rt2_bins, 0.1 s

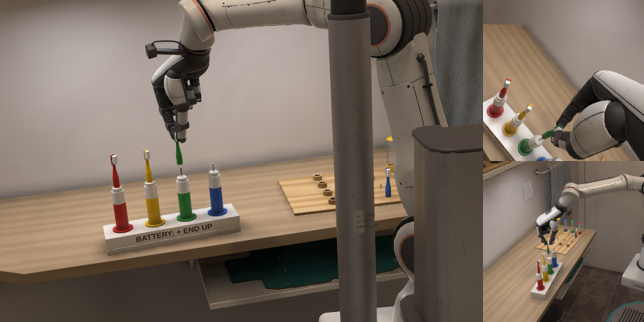R 526 428 242, 0 -1 -100, 87 50 -1, 0, tips 22 52 177, 23 80 178, 10 64 89, -15 61 80, -31 60 73. Camera -914 320 639, 95 -2 -31, -4 -100 -8

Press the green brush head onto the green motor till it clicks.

0 128 128 128 128 128 128 255 128 128 128 128 128 128 128 128 128 128 128 128 128 128 128
